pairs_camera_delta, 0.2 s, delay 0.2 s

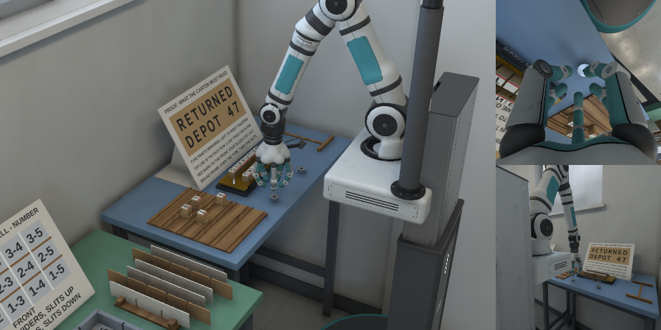R 78 53 2154, 1 85 52, -56 43 -71, 40, tips 0 -28 146, 26 -8 147, 16 22 147, -16 23 146, -26 -9 146. Base. Camera 1220, -1 -86 -51

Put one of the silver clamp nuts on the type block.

position x=+5 y=+16 z=-4 rotation rx=-0.4 ry=-4.8 rz=-3.1 grip=+1 thumb thumb_x=+0 thumb_y=+0 thumb_z=+0 index index_x=+0 index_y=+0 index_z=+0 middle middle_x=+0 middle_y=+0 middle_z=+0 ring ring_x=+0 ring_y=+0 ring_z=+0 little little_x=+0 little_y=+0 little_z=+0 | base forward=+0 left=+0 turn_left=+0.0
